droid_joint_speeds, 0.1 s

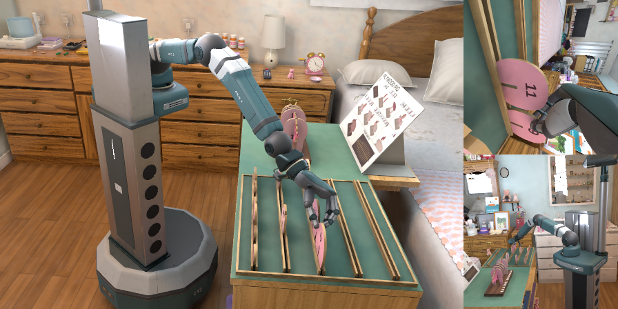R joints 97 67 61 -9 -64, -56 -807 94, -60 -49 -63, 63 -77 0, 1, tips 16 37 124, 21 54 125, 4 54 125. Torso joints 591. Base. Camera -776 -1132 706, 65 58 -49, 68 -74 3

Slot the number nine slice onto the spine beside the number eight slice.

[-0.01, -0.12, 0.06, 0.07, 0.01, 1.00, 0.000, 0.000, 0.000, 0.003, -0.012, -0.003, 0.000, 0.000, 0.000, 0.000, 0.000, 0.000, 0.00]
